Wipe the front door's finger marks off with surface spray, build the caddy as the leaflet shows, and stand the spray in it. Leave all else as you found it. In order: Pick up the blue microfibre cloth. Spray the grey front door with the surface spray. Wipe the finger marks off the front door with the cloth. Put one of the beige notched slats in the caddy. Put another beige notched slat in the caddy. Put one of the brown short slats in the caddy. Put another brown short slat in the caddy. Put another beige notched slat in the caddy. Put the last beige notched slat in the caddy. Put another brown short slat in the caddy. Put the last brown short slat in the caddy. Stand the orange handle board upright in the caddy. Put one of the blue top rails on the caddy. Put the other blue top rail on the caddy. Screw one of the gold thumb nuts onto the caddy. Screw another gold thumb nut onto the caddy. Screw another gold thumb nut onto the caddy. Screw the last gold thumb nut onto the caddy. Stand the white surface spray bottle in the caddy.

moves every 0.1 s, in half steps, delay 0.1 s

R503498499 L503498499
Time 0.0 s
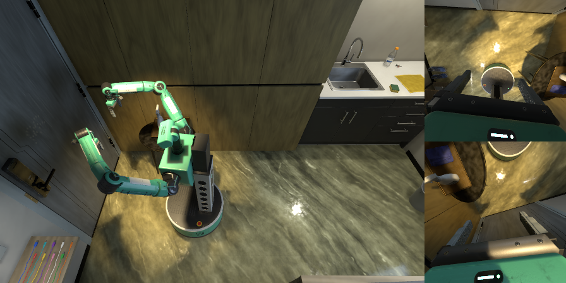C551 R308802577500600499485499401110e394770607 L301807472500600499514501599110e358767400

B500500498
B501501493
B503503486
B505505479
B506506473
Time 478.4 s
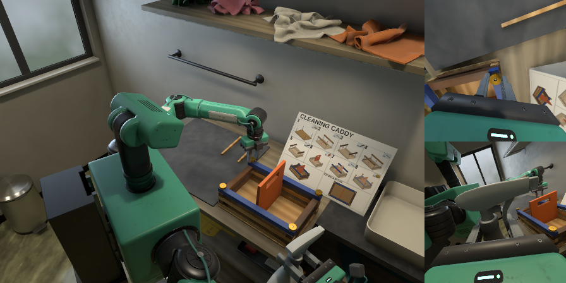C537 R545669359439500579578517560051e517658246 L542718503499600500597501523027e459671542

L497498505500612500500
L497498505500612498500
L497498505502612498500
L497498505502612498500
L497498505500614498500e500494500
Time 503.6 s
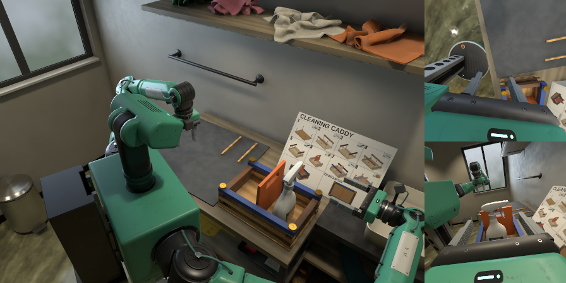C537 R601679422424500565565500576104e581683315 L473681487499600500585501552060e408653547

hold
hold
hold
hold
hold
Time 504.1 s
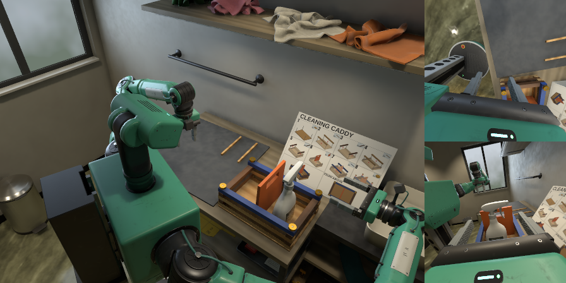C537 R601679422424500565565500576104e581683315 L473681487499600500585501552060e408653547

done
